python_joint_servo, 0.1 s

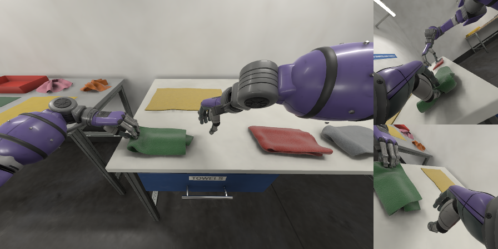R joints 143 46 -106 119 64 -56 60, 541 -73 885, 7 3 -100, 91 41 7, 40, tips 15 19 124, 21 75 125, 4 74 125, -12 75 122. L joints 83 50 -39 74 130 -83 -80, 536 202 834, 0 -55 -84, 0 84 -55, 4, tips 14 -40 123, 22 -58 125, 4 -59 125, -13 -54 122. Torso joints 279. Base. Head 0 40. Camera 209 0 1170, 76 0 -65, 0 -100 0
right.servo_j([2.504, 0.795, -1.856, 2.083, 1.117, -0.976, 1.053])
right.gripper.move(0.040)
right.move_thumb(0.015, 0.019, 0.124)
right.move_index(0.021, 0.075, 0.125)
right.move_middle(0.004, 0.074, 0.125)
right.move_ring(-0.012, 0.075, 0.122)
left.servo_j([1.451, 0.881, -0.681, 1.297, 2.267, -1.445, -1.397])
left.gripper.move(0.004)
left.move_thumb(0.014, -0.040, 0.123)
left.move_index(0.022, -0.058, 0.125)
left.move_middle(0.004, -0.059, 0.125)
left.move_ring(-0.013, -0.054, 0.122)
torso.move(0.279)
base.move(0.000, 0.000, 0.000)
head.move(0.001, 0.701)

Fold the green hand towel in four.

right.servo_j([2.496, 0.786, -1.854, 2.086, 1.085, -0.987, 1.096])
left.servo_j([1.451, 0.881, -0.682, 1.296, 2.266, -1.445, -1.397])
left.gripper.move(0.000)
left.move_thumb(0.017, -0.058, 0.115)
left.move_index(0.020, -0.047, 0.121)
left.move_middle(0.004, -0.052, 0.123)
